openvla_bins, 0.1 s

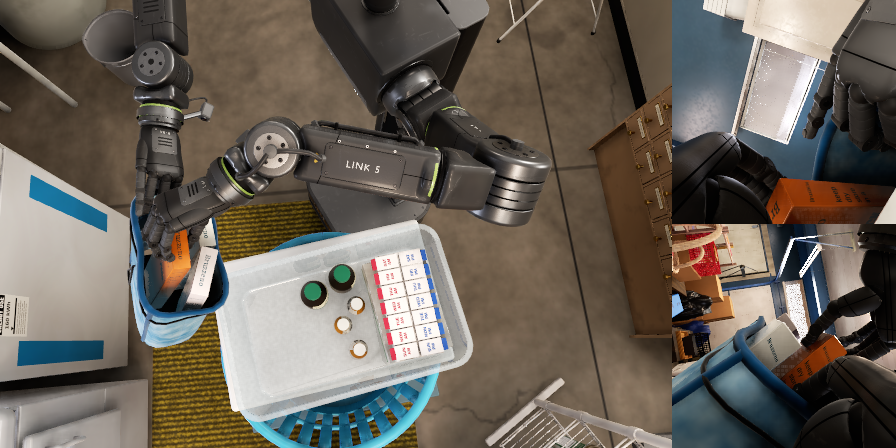R -272 -28 728, -39 81 44, 45 58 -68, 12, tips 15 22 106, 18 44 103, 4 49 102, -12 56 101, -29 100 76. L -220 25 645, -33 72 61, 88 0 47, 18, tips 13 -21 105, 18 -52 106, 4 -52 105, -10 -51 102, -23 -48 92. Camera 2136, -1 -23 -97

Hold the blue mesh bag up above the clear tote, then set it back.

128 128 128 128 128 128 1 128 128 128 128 128 128 128 128 128 128 128 128 128 128 128 125 130 133 128 129 128 11 128 128 128 128 128 128 128 128 128 128 128 128 128 128 128
